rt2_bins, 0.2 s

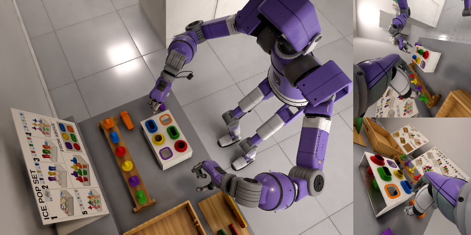R 562 -127 124, 28 5 -96, 78 58 25, 32, tips 15 14 124, 15 79 125, 7 43 74, -10 40 66. L 581 248 242, 60 -15 -79, 24 97 0, 32, tips 15 -14 124, 15 -80 126, 7 -43 74, -10 -40 66. Base. Camera 788 426 1234, -23 -38 -90, -89 45 3

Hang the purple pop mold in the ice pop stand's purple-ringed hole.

0 116 96 118 158 156 100 169 128 128 128 128 128 128 128 128 128 128 128 128 128 128 128 128 128 128 169 128 128 128 128 128 128 128 128 128 128 128 128 128 128 128
